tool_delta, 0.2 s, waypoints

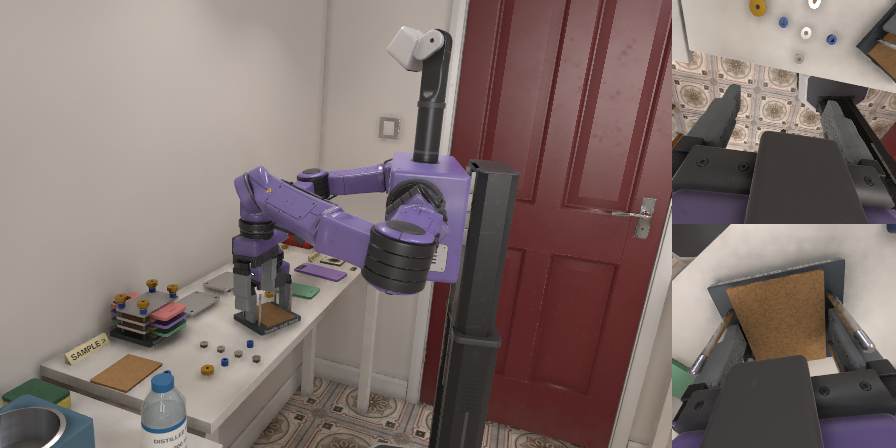R -135 537 1100, 0 100 0, -69 0 -72, 93. L -134 399 887, 0 100 0, 34 0 94, 90. Base. Camera 566, 2 27 96, 100 -6 0

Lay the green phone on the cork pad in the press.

R500500481500500500500 L500500500 B500500500
